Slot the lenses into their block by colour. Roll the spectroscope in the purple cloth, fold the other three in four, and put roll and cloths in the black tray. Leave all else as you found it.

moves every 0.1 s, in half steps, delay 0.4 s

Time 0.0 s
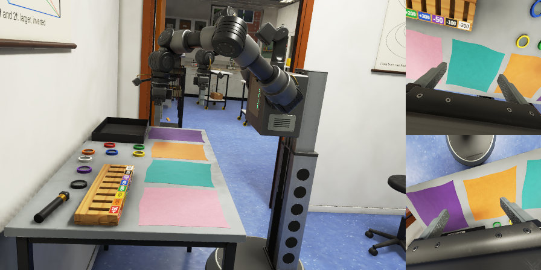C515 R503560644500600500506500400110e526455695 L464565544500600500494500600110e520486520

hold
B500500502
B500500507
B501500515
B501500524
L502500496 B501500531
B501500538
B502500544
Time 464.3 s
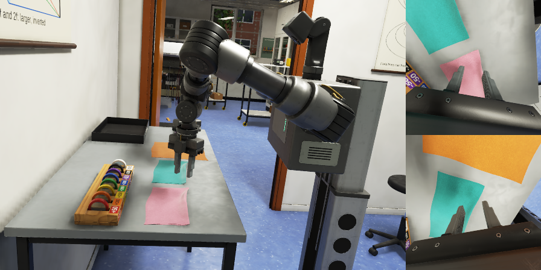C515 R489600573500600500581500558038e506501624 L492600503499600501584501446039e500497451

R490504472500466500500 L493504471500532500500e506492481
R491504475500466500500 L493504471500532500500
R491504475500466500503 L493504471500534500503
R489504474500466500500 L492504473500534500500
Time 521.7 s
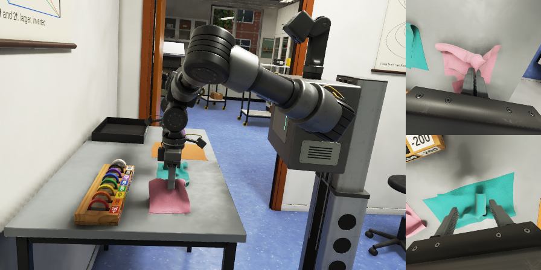C515 R475603545500600500496500600067e498506596 L484602480500600500505500400003e503501431

L500482500
L502478501
L502476501
L500476500
L500476500e510478496
L501476498e512478498
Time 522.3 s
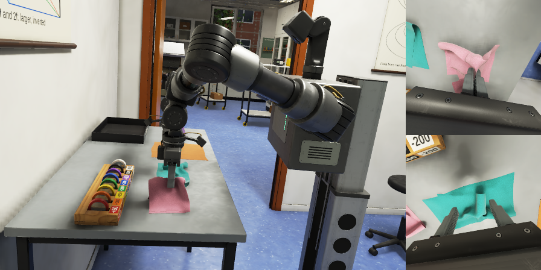C515 R475603545500600500496500600067e498506596 L484600480500600500505500400003e504500431

L500476500e510480498
L500476500500500500500
L500476500
L500476500
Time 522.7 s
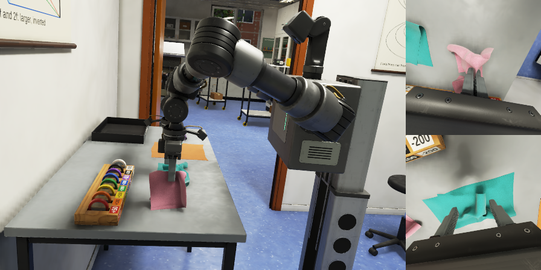C515 R475603545500600500496500600067e498506596 L484595480500600500505500400003e506496430

L500480500
L500488500
hold
hold
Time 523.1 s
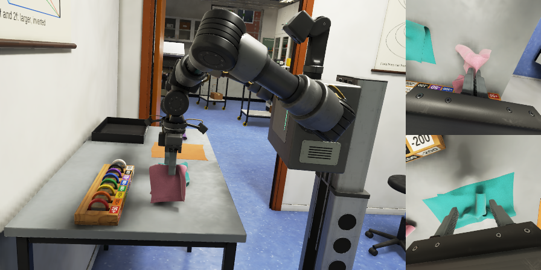C515 R475603545500600500496500600067e498506596 L484590480500600500505500400003e508492430

hold
hold
hold
L499500506508500501500
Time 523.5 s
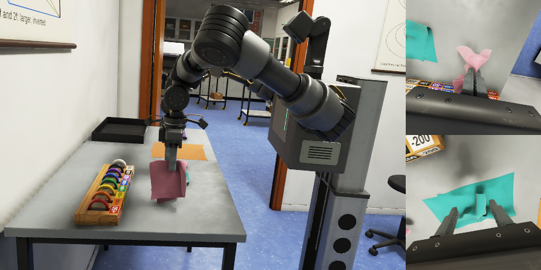C515 R475603545500600500496500600067e498506596 L484587480500600500505500400003e509491430

L499500513514500502500
L499500517519500502500
L500500520522500500500
L500500522523500501500
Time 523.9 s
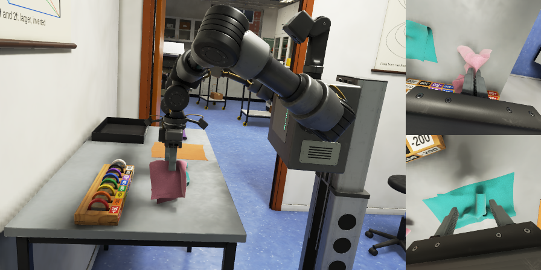C515 R475603545500600500496500600067e498506596 L484587480500600500505500400003e509491430

L500500522523500501500
L500500520523500501500
L500498520523500501500
L498498521523500501500
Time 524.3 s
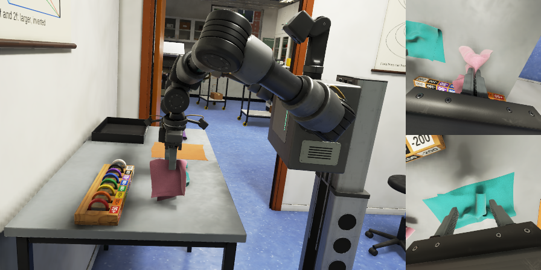C515 R475603545500600500496500600067e498506596 L484587483499599513505513401003e510494423

L498500519522500500500
L501506509519500502500e512524466
L501510498519500502500e516528461
L501516487517500501500e518536458
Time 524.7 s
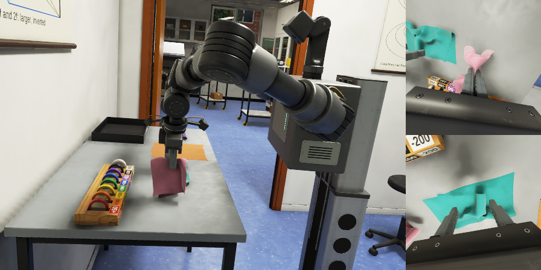C515 R475603545500600500496500600067e498506596 L484587488499596530505530405003e512500415

L502520481515500500500e520534458
L502522479515500500500
L500520478514500502500
L500520478513500501500
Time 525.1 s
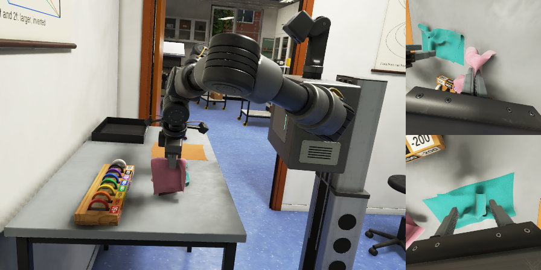C515 R475603546500600500496500600067e498506596 L484588490498590543505543410003e514506407

L502520479513500501500
L503522477511500500500
L501520477511500500500
L501520477509500499500
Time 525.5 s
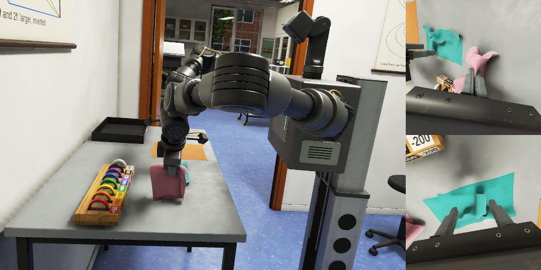C515 R475603545500600500496500600067e498506596 L484592486498585553504553415003e519513399

L500520478509500499500
L500520478510500502500
L501520477510500502500
L502520475509500499500
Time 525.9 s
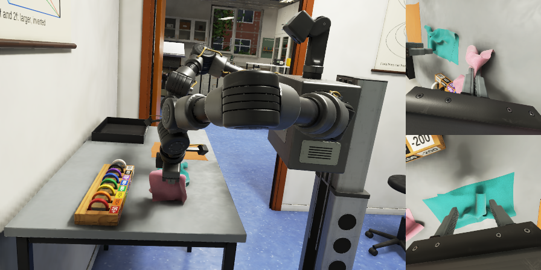C515 R475603545500600500496500600067e498506596 L484597481498580560504560420003e523520392

L501520477507500499500
L501520477506500501500
L501520477
L501518477504500500500
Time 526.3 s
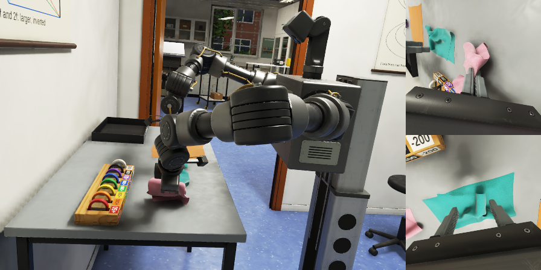C515 R475603545500600500496500600067e498506596 L484601476497575566504566425003e528525388

L501518477504500500500
L502520475
L502518475502500501500
L500514474
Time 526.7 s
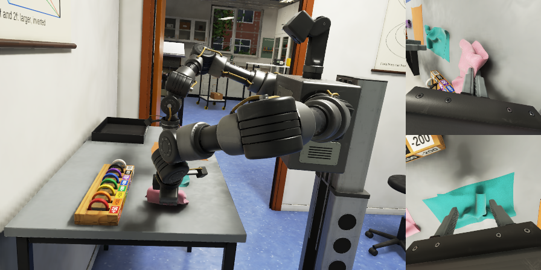C515 R475603545500600500496500600067e498506596 L484606471497572569504569428003e531529385

L500510478
L501506487
hold
hold
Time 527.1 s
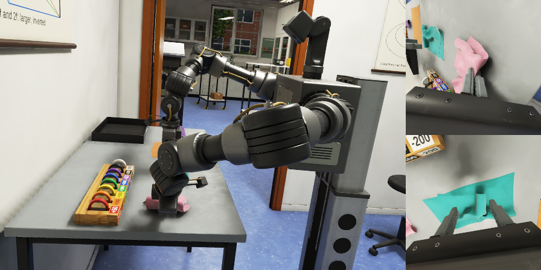C515 R475603545500600500496500600067e498506596 L485610465497571571504571429003e534531383

hold
hold
hold
hold
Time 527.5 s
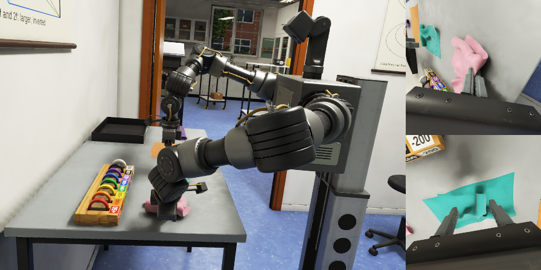C515 R475603545500600500496500600067e498506596 L485611462497571571504571429003e535532382

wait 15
L502496496501500498513e500492500
L502492490501498498515
L501490487498498499500
L503490484498500499512
L501490483497500501500
L501490483496500500500
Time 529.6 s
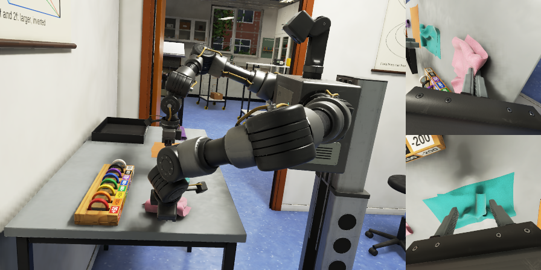C515 R475603545500600500496500600067e498506596 L485611461498571571504571430003e535531382

L501490483
L501490483496500498504
L500488485494500499500
L501484487489500500500
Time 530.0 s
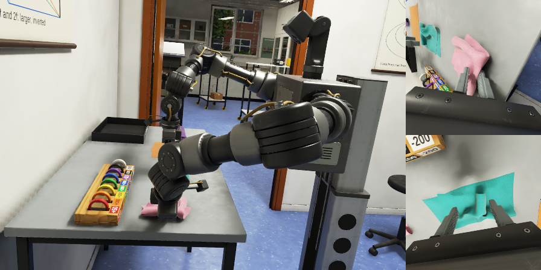C515 R475603545500600500496500600067e498506596 L485609458497572569505570428020e537530381

L501484487487500499500
L500484489487500499503
L502484490489502500500
L502484490489502500500
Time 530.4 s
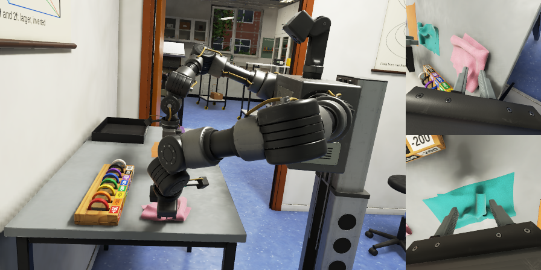C515 R475603545500600500496500600067e498506596 L485606454497574567505567426024e539528380

L500484489487500499500
L500486489489500500500
L500492496494500499500
L501498498
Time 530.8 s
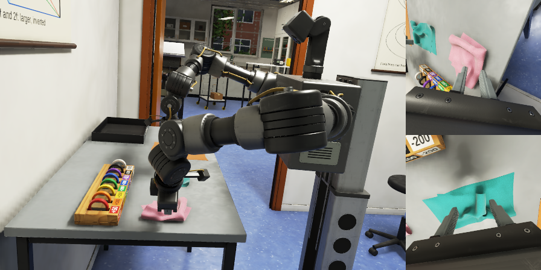C515 R475603545500600500496500600067e498506596 L485603452498580560505560420027e539524380

hold
hold
R499504506500500500497
R499510513500500500494
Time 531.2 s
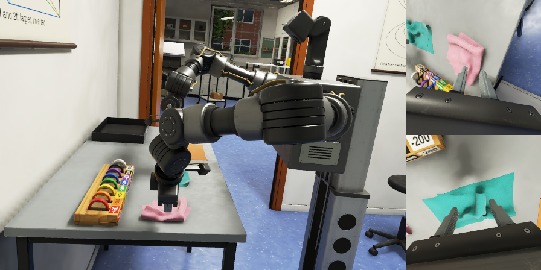C515 R475603545500600500496500600067e498506596 L485601450498584555505555416027e538521381

R500512515
R500514515500500500497
R500514515
R501516513
R501518507
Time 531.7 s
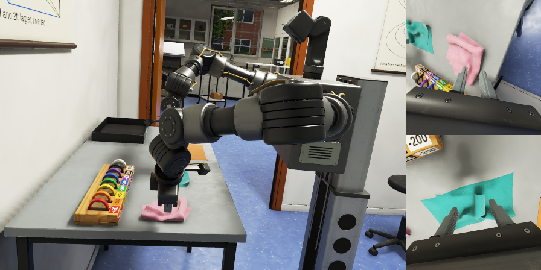C515 R475604547500600500496500600062e498507597 L485601450498584555505555416027e538521381

R501520503
R499520502
R500520500
R500520500
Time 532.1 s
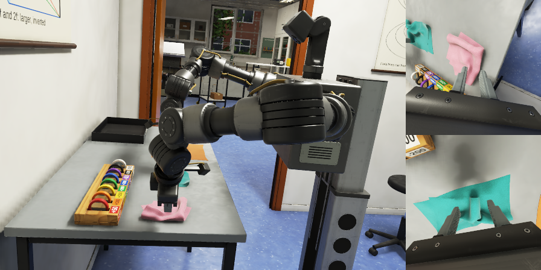C515 R475607550500600500496500600059e498509599 L485601450498584555505555416027e538521381

R500518500
hold
R500502500
hold
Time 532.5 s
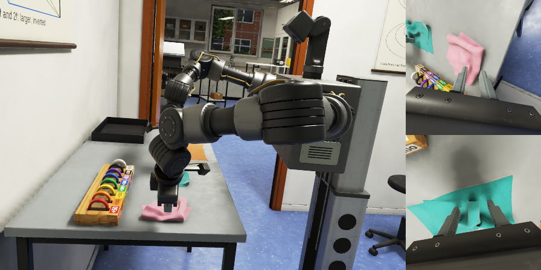C515 R475611550500600500496500600059e497512599 L485601450498584555505555416027e538521381

hold
R500502500
R500508500
R500508500
R500506500
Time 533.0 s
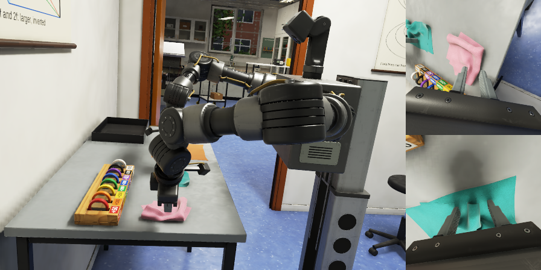C515 R475614550500600500496500600059e496514599 L485601450498584555505555416027e538521381

hold
hold
hold
hold
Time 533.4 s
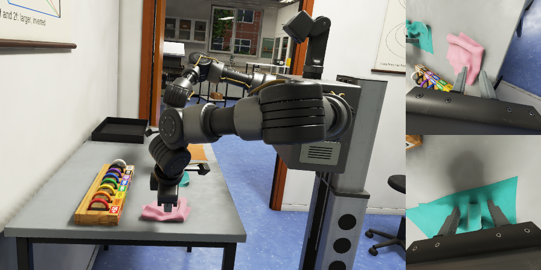C515 R475615550500600500496500600059e496515599 L485601450498584555505555416027e538521381

R500502500500500500506
hold
R498502499500500500512
R496502500
R496502500501500498507
R496502500
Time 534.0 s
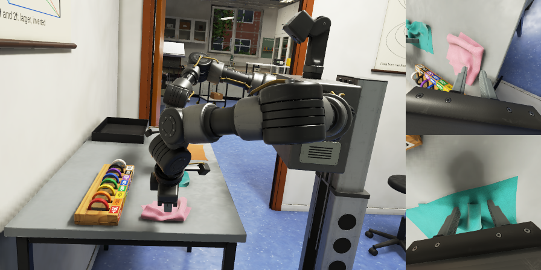C515 R475615550500600500496500600059e496515599 L485601450498584555505555416027e538521381

R496502498500500500507
hold
R497502501500500500506
R496502500
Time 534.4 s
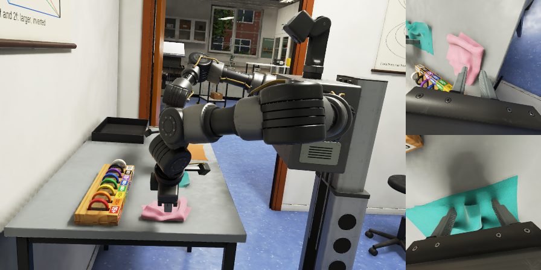C515 R474615550500600500496500600078e496515598 L485601450498584555505555416027e538521381

R496502500500500500507
R496502500
R496502500500500500507
hold
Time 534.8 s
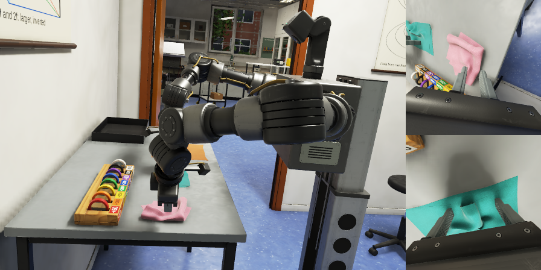C515 R473615550500600500496500600090e496515598 L485601450498584555505555416027e538521381

R498502499500500500506
R496502500
R496500500
hold
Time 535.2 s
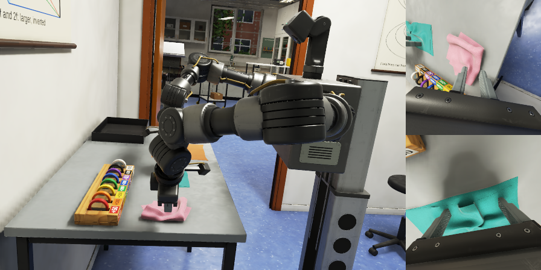C515 R472615550500600500496500600104e496515598 L485601450498584555505555416027e538521381

hold
R500498500
hold
R500500500
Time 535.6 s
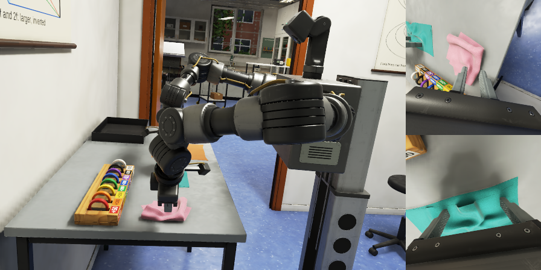C515 R472615549500600500496500600110e496515597 L485601450498584555505555416027e538521381

hold
R500496500500500500497
R500492500
R500488500
R502486501
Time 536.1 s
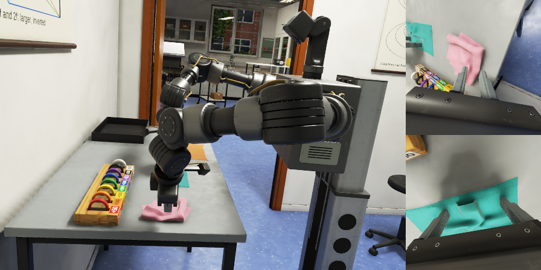C515 R472615549500600500496500600110e496515597 L485601450498584555505555416027e538521381

R501486498500500500488
R500488496
R501490494499500502483
R501490492
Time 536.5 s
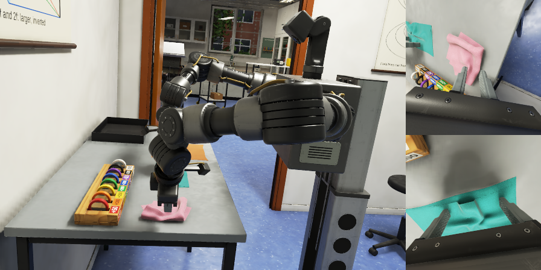C515 R472613549500600500496500600107e496514598 L485601450498584555505555416027e538521381

R501492492500500500483
R501496492
R500502496500500500494
R499508497
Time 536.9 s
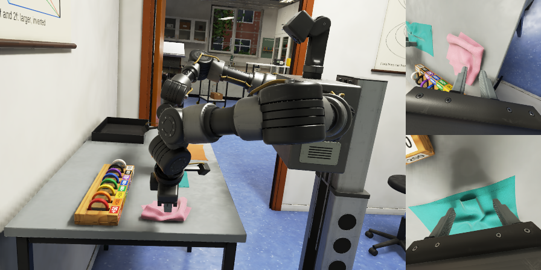C515 R472611548500600500496500600077e497513597 L485601450498584555505555416027e538521381

R501512498
R500514500
R500514500
R500514500
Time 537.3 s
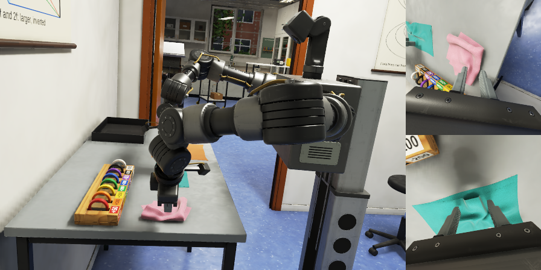C515 R472610547500600500496500600058e497512596 L485601450498584555505555416027e538521381

R500510500
hold
hold
hold
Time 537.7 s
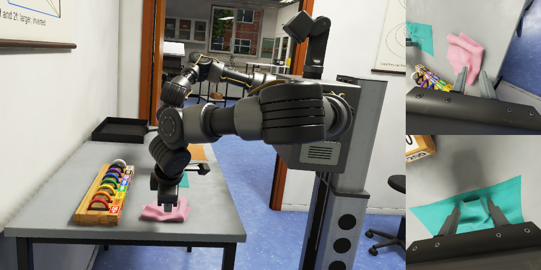C515 R472613547500600500496500600058e496514596 L485601450498584555505555416027e538521381

hold
R500500500
R500506500
R502510501
R502508501
R500504500
hold
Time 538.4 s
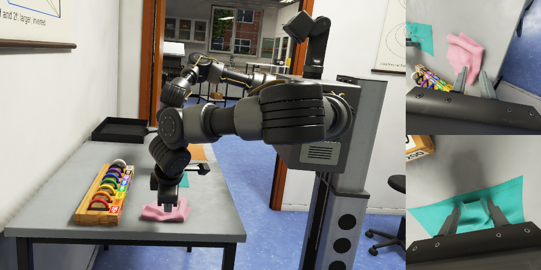C515 R472614547500600500496500600058e496515595 L485601450498584555505555416027e538521381

R500502500
hold
R500502500500500500505
hold
R501502498500500500510
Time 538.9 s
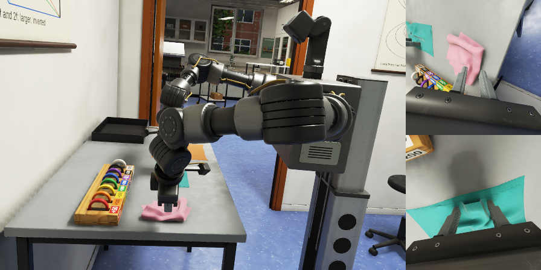C515 R472615547500600500496500600058e496516595 L485601450498584555505555416027e538521381

hold
R502502496500500500505
hold
R502502496500498500505
hold
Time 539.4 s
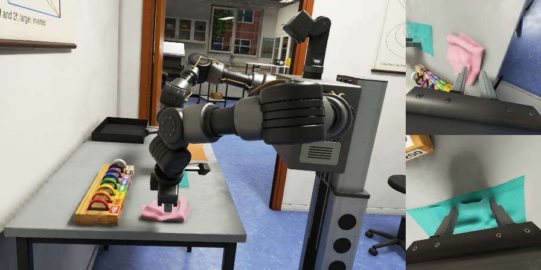C515 R472615546499600500496500600068e496516595 L485601450498584555505555416027e538521381

R499502497501500498506
R499502497
R499502497500500500505
R501502498
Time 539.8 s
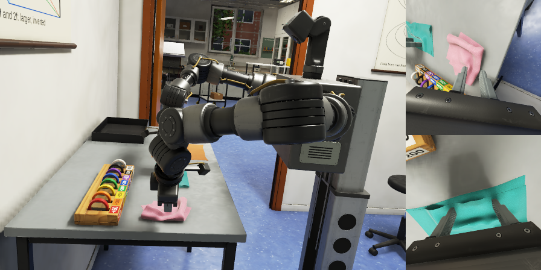C515 R472615546499600500495500600078e496516595 L485601450498584555505555416027e538521381

R501502498500500500505
R501502498
R502502496
hold
